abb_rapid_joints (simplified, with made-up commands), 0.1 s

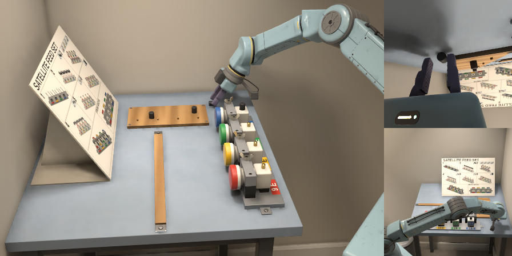R joints 34 68 26 59 -4 49 -86, 759 -189 21, 40 36 -84, -66 75 0, 28. Torso joints 512. Base. Camera -3 929 692, 53 -69 -49, -80 -61 -1
MoveAbsJ [33.7,67.8,25.9,59.4,-3.9,49.0,-86.5], v10, fine, tool0;
g_MoveTo 28.0;
Set_torso [511.6];
Set_base [0.0,0.0,0.0];

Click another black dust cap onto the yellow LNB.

MoveAbsJ [33.3,68.6,25.8,58.4,-4.0,49.0,-86.5], v60, fine, tool0;
Set_base [-0.1,0.1,0.0];
